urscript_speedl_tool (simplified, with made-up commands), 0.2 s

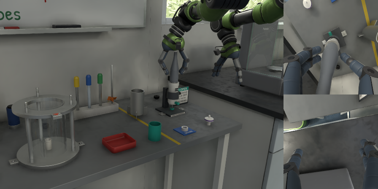R 389 292 1202, 0 100 0, -49 0 87, 126, tips 0 -75 146, 12 74 147, -12 74 147. L 141 253 1124, 10 100 1, -99 10 -7, 43, tips 0 30 145, 12 -30 147, -12 -29 146. Base. Camera 436, 1 31 95, 100 -3 0

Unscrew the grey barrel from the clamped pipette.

right: speedl(in_tool([0.000, 0.000, 0.000, 0.00, 0.00, 0.00]), a=5)
right: rq_move(0)
right: set_thumb([0.000, 0.000, 0.000])
right: set_index([0.000, 0.000, 0.000])
right: set_middle([0.000, 0.000, 0.000])
left: speedl(in_tool([0.000, 0.000, -0.003, -0.04, 0.16, 2.01]), a=5)
left: rq_move(168)
left: set_thumb([0.000, 0.000, 0.000])
left: set_index([0.000, 0.000, 0.000])
left: set_middle([0.000, 0.000, 0.000])
set_base([0.000, 0.000, 0.00])
